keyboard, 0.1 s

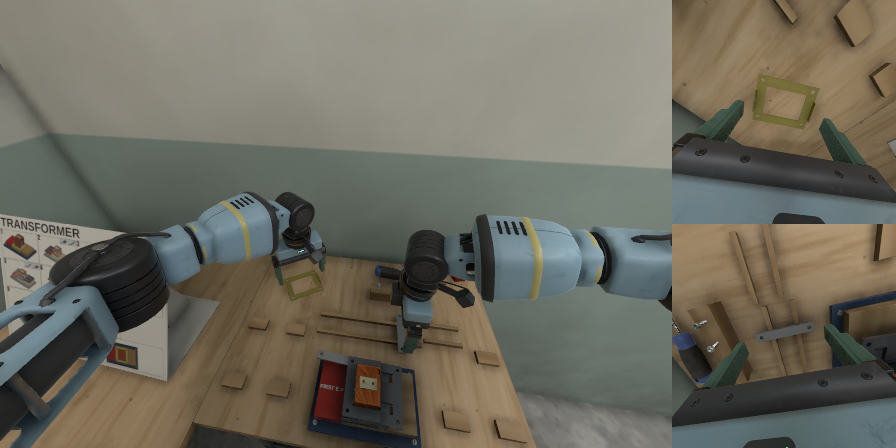R 158 505 288, 1 100 0, -15 0 -99, 106. L -94 513 436, 0 100 0, -91 0 -41, 106. Head 0 38. Camera 565, 0 62 79, 100 0 0

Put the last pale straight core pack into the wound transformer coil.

R> f7 L> f8
